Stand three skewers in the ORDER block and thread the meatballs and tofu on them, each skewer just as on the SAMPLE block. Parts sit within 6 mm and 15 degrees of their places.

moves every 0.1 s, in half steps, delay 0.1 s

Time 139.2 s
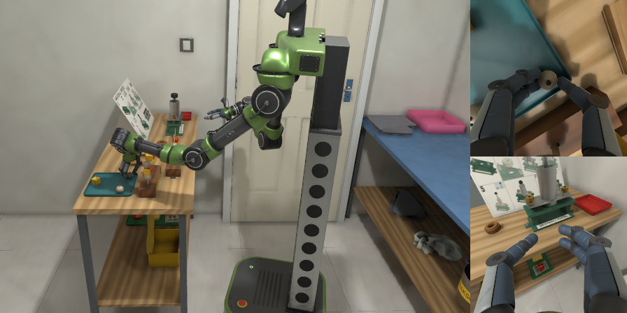C525 R470695803412534532534500594032t500474646i512524647m488524647e551693721 L390719666482596519558495581025t500522645i512479646m488481647e472668614

Lt500496499
Li500502500m500501500
hold
Lm500502500
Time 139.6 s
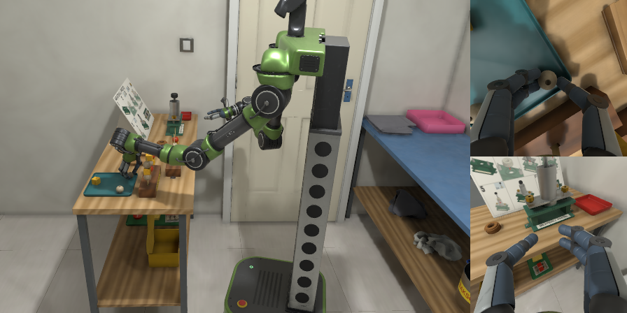C525 R470695803412534532534500594032t500474646i512524647m488524647e551693721 L390719666482596519558495581023t500520645i512480646m488480646e472668614

hold
L500496498
L500482498
L500462498
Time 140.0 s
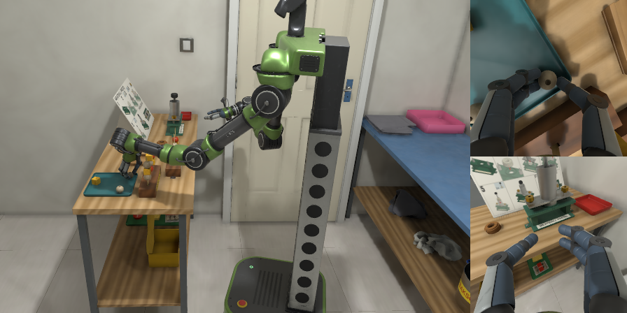C525 R470695803412534532534500594032t500474646i512524647m488524647e551693721 L390718666482596519558495581023t500520645i512480646m488480646e472668614

L502432498
L504410499500498500500
L510394502500496500500
L519386507500490500500
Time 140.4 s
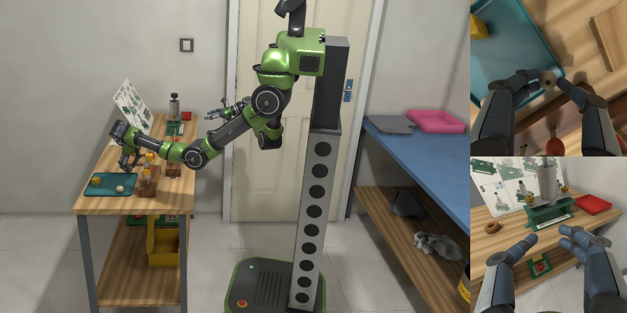C525 R470695803412534532534500594032t500474646i512524647m488524647e551693721 L390708666482596519557495582023t500520645i512480646m488481646e471667614

L532382515500484500500
L545382521500476500500
L562388530500466498500
L575394536500460498500
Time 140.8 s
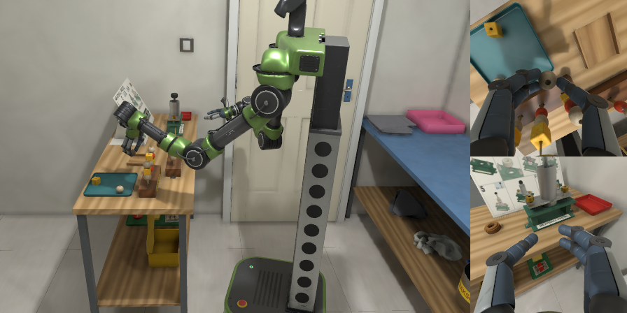C525 R470695803412534532534500594032t500474646i512524647m488524647e551693721 L396686670479596517547495588022t500520645i512480646m488481646e474668616

L583404541500456500500
L586416544500454500500
L586438544500452500500
L586458544502452500500
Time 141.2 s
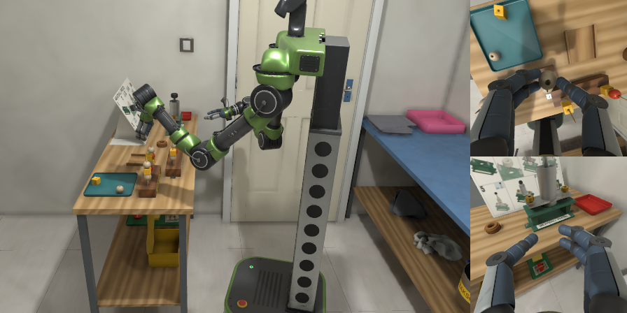C525 R470695803412534532534500594032t500474646i512524647m488524647e551693721 L410672677476596511523495597022t500520645i512480646m488481646e480672622

L581482541502456500500
L573500536502460500500
L558510527500468500500
L542512519500476500500
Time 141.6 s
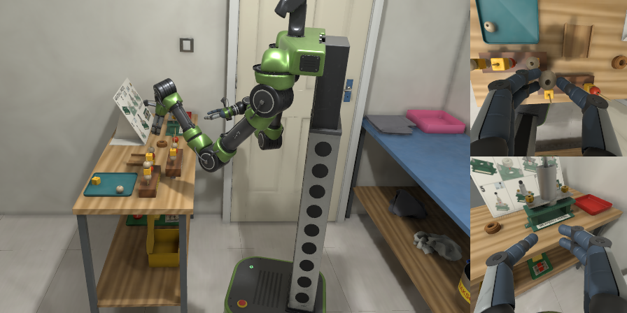C525 R470695803412534532534500594032t500474646i512524647m488524647e551693721 L422671683474596505499494600022t500520645i512480646m488481646e489676626

L525510510
hold
hold
hold
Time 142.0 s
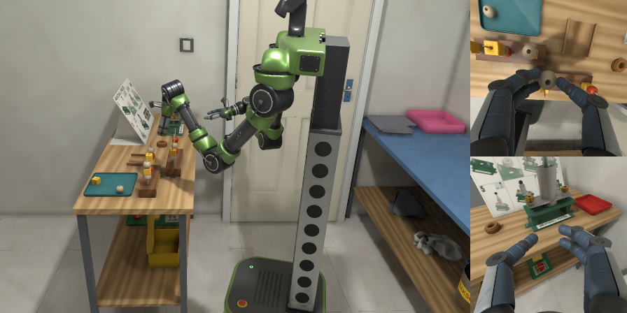C525 R470695803412534532534500594032t500474646i512524647m488524647e551693721 L425672685474596504493495600022t500520645i512480646m488481646e491678626

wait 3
L516498499
L534498501
L554498502
L564500504
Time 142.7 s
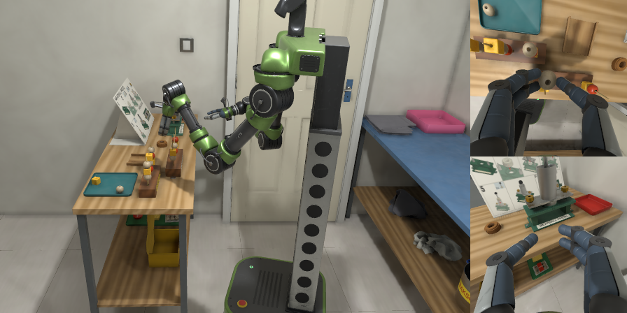C525 R470696803412534532534500594032t500474646i512524647m488524647e551693721 L428672685474596504494495600022t500520645i512480646m488481646e494679626

L554508502
L538520500
L520526499
L509528497
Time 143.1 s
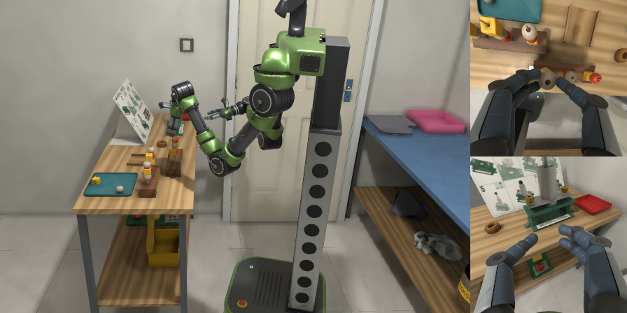C525 R470695803412534532534500594032t500474646i512524647m488524647e551693721 L436674686473596504494495600022t500520645i512480646m488481646e499682625

L504530499
L502534498
L502544498
L505552497
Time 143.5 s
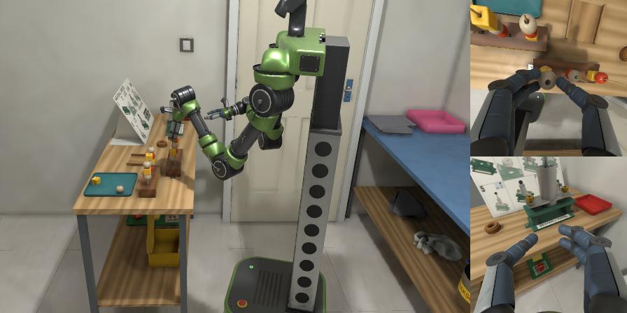C525 R470695803412534532534500594032t500474646i512524647m488524647e551693721 L436680686474596504494495600022t500520645i512480646m488481646e501684623

L505552497
L505544497
L503528496
hold
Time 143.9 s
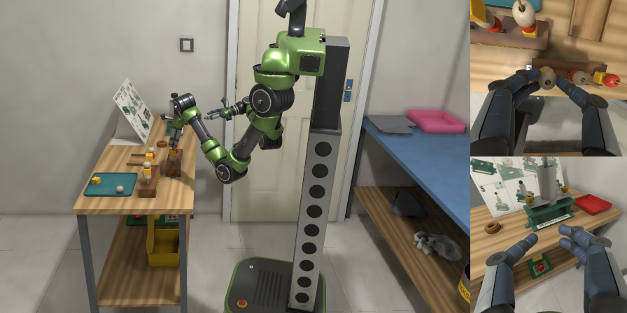C525 R470695803412534532534500594032t500474646i512524647m488524647e551693721 L437688686474596503494495600022t500520645i512480646m488481646e505686620

hold
hold
hold
Lt500499500
Li500501500m500501500
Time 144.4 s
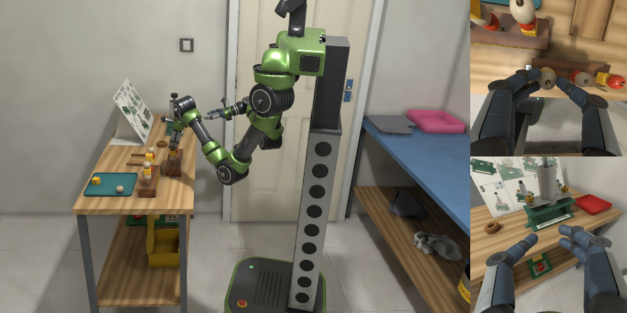C525 R470695803412534532534500594032t500474646i512524647m488524647e551693721 L437689685474596504494495600022t500520645i512480646m488481646e505687619

Lt500501500i500499500m500499500
Lt500502500i500497500m500497500
Lt500504500i500496500m500496500
Lt500505500i500495500m500495500
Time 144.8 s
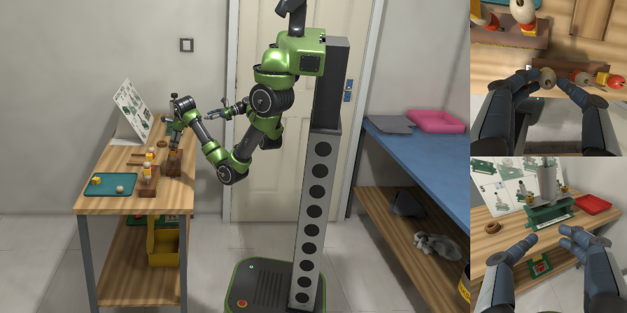C525 R470695803412534532534500594032t500474646i512524647m488524647e551693721 L437689685474596504494495600025t500521645i512479647m488479646e505687619

Lt500507500i500494500m500494500
Lm500495500
hold
hold
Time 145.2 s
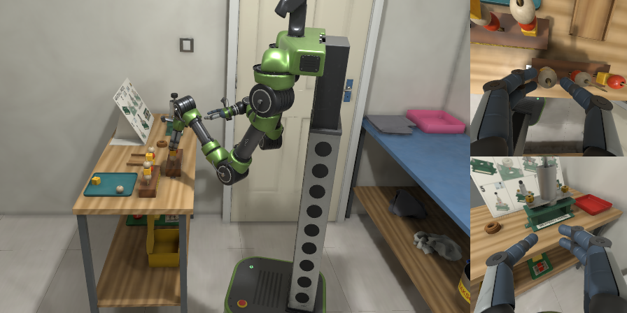C525 R470695803412534532534500594032t500474646i512524647m488524647e551693721 L437689685474596504494495600038t500528645i512473647m488473646e505687619

hold
hold
L502480498
L500458498
L487430492500502502500
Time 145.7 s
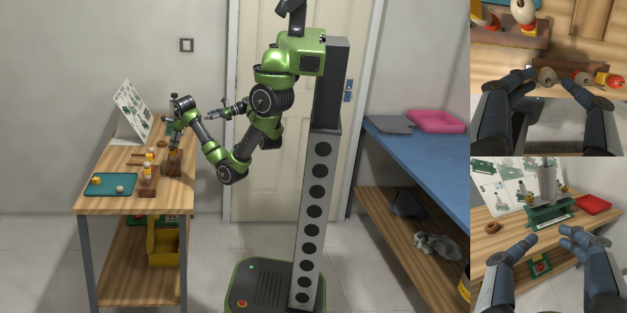C525 R470695803412534532534500594032t500474646i512524647m488524647e551693721 L437688685474596504494495600039t500529645i512472647m488472646e505686620

L468412483499504504500
L436420468499508506500
L406440455498512510500
L383468443498514512500
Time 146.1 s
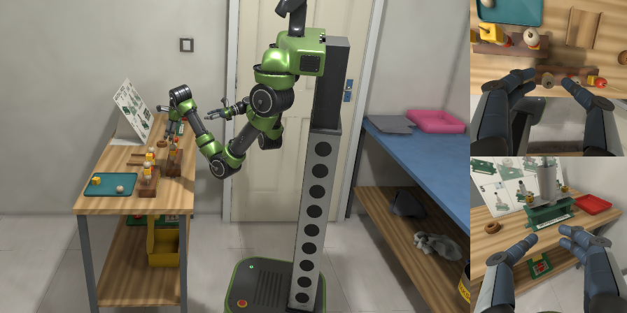C525 R470696803412534532534500594032t500474646i512524647m488524647e551693721 L428674682471596504498495600039t500529645i512472647m488472646e495681624

L374486438498516514500
L370496437498518516500
L370502437498518516500
L372514437499518516500
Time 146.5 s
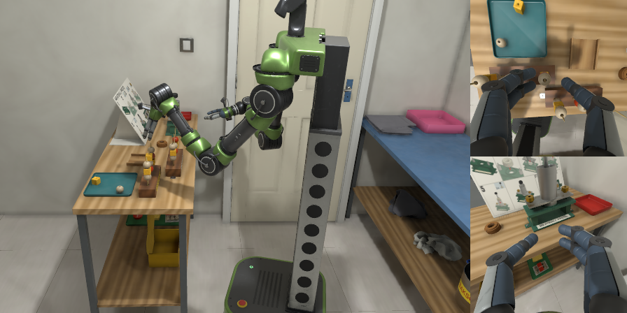C525 R470695803412534532534500594032t500474646i512524647m488524647e551693721 L409673674465593506506496600039t500529645i512472647m488472646e487677621

L374528438499516516500
L378546440499516516500
L385564444500514514500
L393580447502514514500
